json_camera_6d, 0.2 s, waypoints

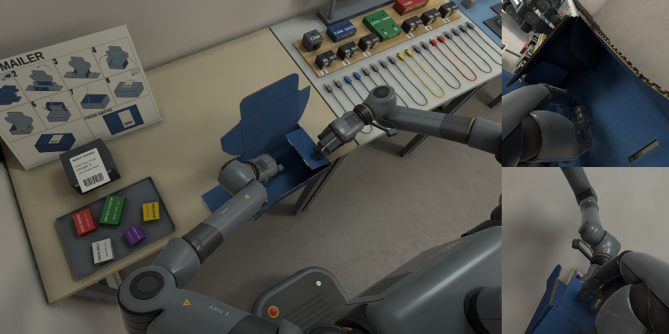R 219 -44 985, -55 62 56, -63 13 -77, 34, tips 17 23 123, 26 76 125, 6 71 123, -13 40 66. L 36 31 1019, -10 26 96, -79 57 -24, 0, tips 36 -77 94, 29 -110 121, 6 -40 64, -13 -38 60. Base. Camera 1791, 7 -42 -90
{"right": {"position": [0.219, -0.044, 0.985], "rotation": [0.555, 0.769, -0.317, -0.625, 0.135, -0.769], "gripper": 0.034, "thumb": [0.017, 0.023, 0.123], "index": [0.026, 0.076, 0.125], "middle": [0.006, 0.071, 0.123], "ring": [-0.013, 0.040, 0.066]}, "left": {"position": [0.036, 0.031, 1.019], "rotation": [0.608, 0.781, -0.144, -0.787, 0.570, -0.236], "gripper": 0.000, "thumb": [0.036, -0.077, 0.094], "index": [0.029, -0.110, 0.121], "middle": [0.006, -0.040, 0.064], "ring": [-0.013, -0.038, 0.060]}, "base": [0.000, 0.000, 0.000]}

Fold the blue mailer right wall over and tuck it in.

{"right": {"position": [0.212, -0.045, 0.998], "rotation": [0.555, 0.768, -0.319, -0.692, 0.213, -0.690], "gripper": 0.040, "thumb": [0.017, 0.021, 0.123], "index": [0.026, 0.078, 0.125], "middle": [0.006, 0.076, 0.125], "ring": [-0.013, 0.040, 0.067]}, "left": {"position": [0.033, 0.039, 1.030], "rotation": [0.598, 0.787, -0.151, -0.789, 0.544, -0.285], "gripper": 0.000, "thumb": [0.035, -0.077, 0.095], "index": [0.029, -0.100, 0.124], "middle": [0.006, -0.040, 0.064], "ring": [-0.013, -0.038, 0.060]}, "base": [0.000, 0.000, 0.000]}
